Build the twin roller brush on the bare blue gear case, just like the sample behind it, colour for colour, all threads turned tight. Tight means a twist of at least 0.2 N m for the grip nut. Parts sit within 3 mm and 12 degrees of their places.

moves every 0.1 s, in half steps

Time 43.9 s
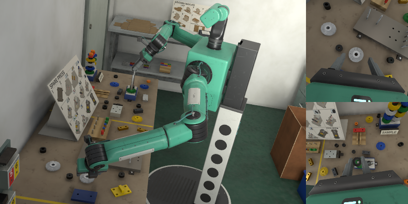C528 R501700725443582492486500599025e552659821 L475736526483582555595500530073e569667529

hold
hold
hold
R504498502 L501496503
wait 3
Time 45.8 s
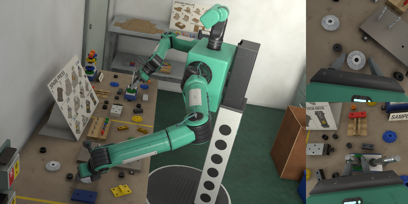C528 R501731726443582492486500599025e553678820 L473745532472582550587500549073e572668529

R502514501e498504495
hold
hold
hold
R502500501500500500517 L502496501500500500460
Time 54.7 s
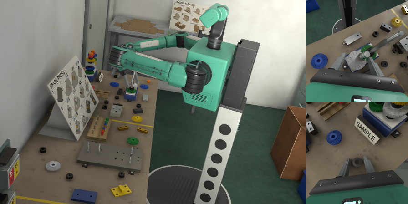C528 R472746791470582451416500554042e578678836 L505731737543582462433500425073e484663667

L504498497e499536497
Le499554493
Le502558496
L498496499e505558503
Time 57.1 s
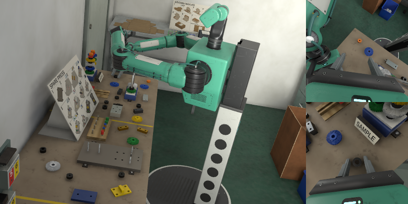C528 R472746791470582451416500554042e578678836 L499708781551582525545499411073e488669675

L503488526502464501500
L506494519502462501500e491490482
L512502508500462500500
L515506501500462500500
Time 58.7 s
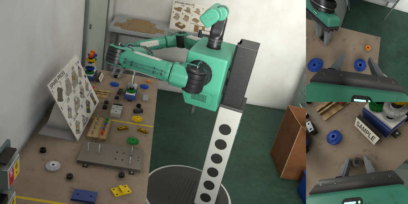C528 R472746791470582451416500554042e578678836 L517726772497582558600500505073e481658658

L527528473500462500500
L527528473500462500500e505524521
L527528473500462500500
L526526475500462500500
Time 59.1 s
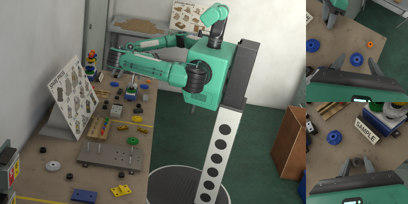C528 R472746791470582451416500554042e578678836 L523732767481582554594500533073e482663662

L522524478498468499500
L516516481500478500500
L510508489500488500500
hold
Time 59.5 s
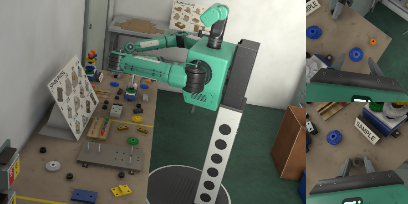C528 R472746791470582451416500554042e578678836 L526735764474582551589500547073e484669666

hold
hold
L494518508500504500500
L487538518500508500500e504516506
L486544520500508500500
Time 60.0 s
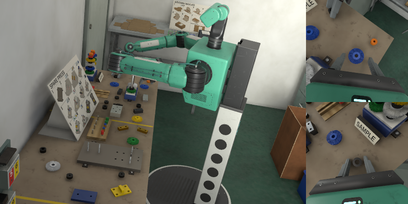C528 R472746791470582452416500554042e578678836 L524740766475582551590500544073e484670666

L489534517
L496518509
hold
hold
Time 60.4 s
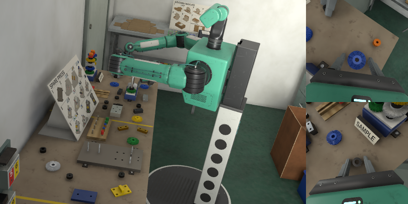C528 R472746791470582452416500554042e578678836 L522745769476582552591500542073e485673667

hold
L501500498500502500460
L501500498500502500460
L501498498500500500460
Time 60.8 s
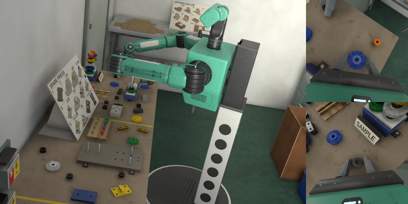C528 R472746791470582451416500554042e578679836 L522745769477582552591500542058e485673667

L502496496500500500490
L503494499502500501490
L501476498502500501490
L501452494
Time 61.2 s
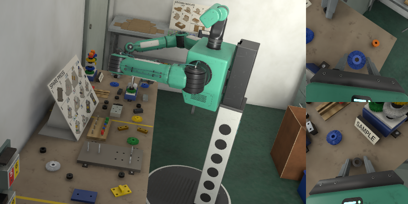C528 R472746791470582451416500554042e578679836 L522742769476582552591500542058e484672667

L494428481500498500500e489452481
L487412469e485438468
Re495506497 L483408458500498500500e484436456
L482412455498498499500e485442450
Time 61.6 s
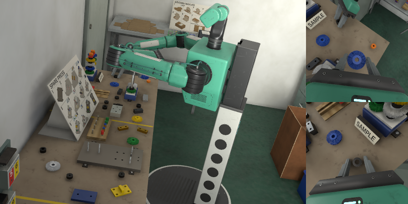C528 R472746791470582452416500554042e578679836 L519723762475582552590500543058e482660660

L480410454500498500500e488444447
L480410454500496500500e490442444
L481412453e495444444
L480420450500498500500e495452437
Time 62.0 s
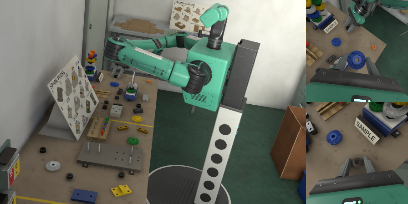C528 R472746791470582451416500554042e578679836 L515704752474582551589500545058e480647648

L473444437500496500500e495468426
L466470425500496500500e493486411
L462490414e494502399
L461500412e500510397
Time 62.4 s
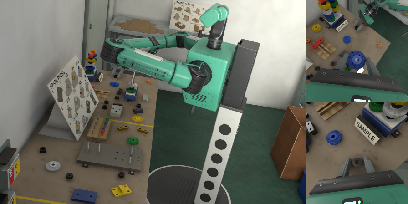C528 R472746791470582451416500554042e578679836 L507699736474582551589500546058e478643629

L469506427e503514414
L479504447e504510437
L491502473
L497500492
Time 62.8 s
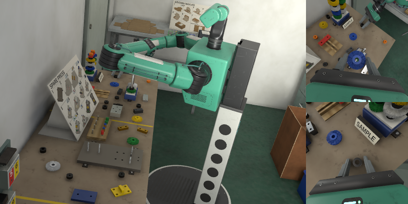C528 R472746791470582452416500554042e578679836 L503700726474582551589500546058e479645615

hold
hold
L504510497
L504524497
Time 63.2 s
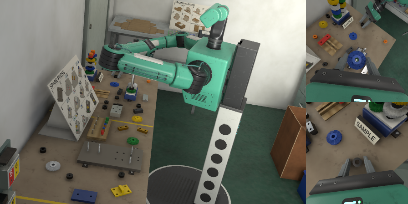C528 R472746791470582452416500554042e578679836 L503701726474582551589500546058e479645615

L503536499
L503544499
L501552498e496530504
L502562496
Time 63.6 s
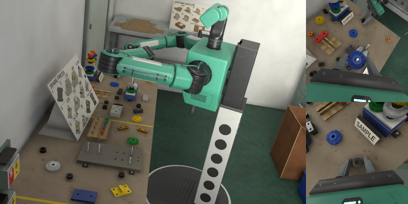C528 R472746791470582452416500554042e578679836 L503712727473582551589500546058e478651616

L502574496
L501578498
L501562498e497542505
L502538496
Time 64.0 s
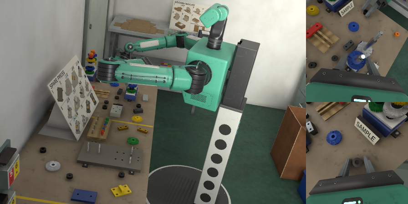C528 R472746791470582452416500554042e578679836 L503727727474582551589500546058e477662617

L504516497
hold
hold
R501498498500500500460 L501502498498502499515
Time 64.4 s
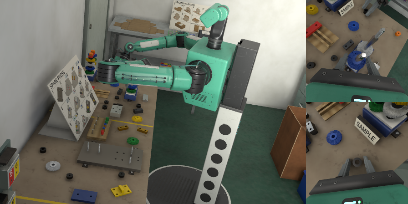C528 R472746791470582452416500554041e578678836 L503728727473581551589500546058e477664617

R501498498500500500460
R501498498500500500470
hold
R501494498 L504494496
R502474496 L511484479
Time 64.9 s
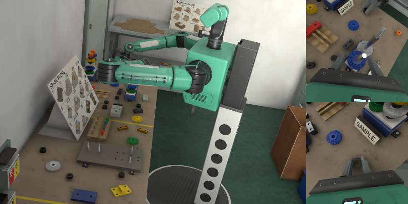C528 R472746791470582451416501554027e578678836 L503728726474582551589500546073e477664617

R506448492 L514474458
R519430471502498501500e500488504 L501474436e512480432
R528422449500496500500e509462509 L483478418e522480402
R536424437 L469480406e536480384
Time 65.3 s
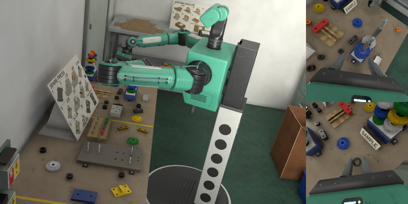C528 R475733785470582451415500553027e580673838 L503723714474582551589500546073e480660602

R538426432500496500500 L461482403e547482378
R540432428 L459484403e558488375
R542436429500496500500 L459486403e568490377
R544440426 L457484403e577492386
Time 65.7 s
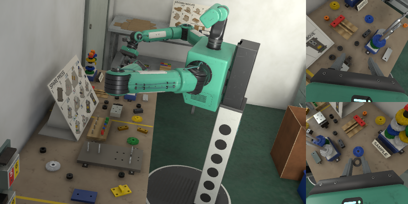C528 R484718770471582451414500551027e582665840 L494720693474582551589500546073e493657575

R546444422498496499500 L459484403e582492393
R546448420498494499500 L461486404
R547452419 L461484404
R550460418500496500500 L461484404
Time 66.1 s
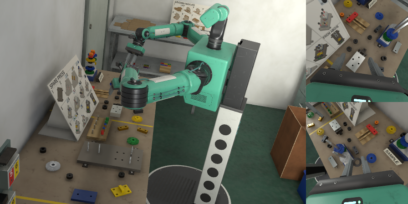C528 R493706753472582450413500549027e581659839 L485717671474582551589500546073e512657552

R549464419500494500500 L459484403
R540472433 L459484403
R528480453 L461486404498498499500
R516490477 L461484404
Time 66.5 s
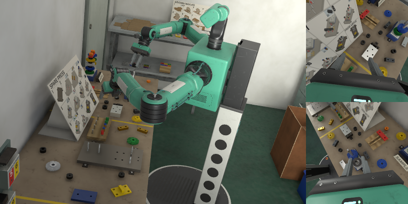C528 R501700738473582449411500546027e576655837 L475713650474582551589499546073e532661539

R507496495 L460484406
L460484406
L461484407
L461484407e539514488
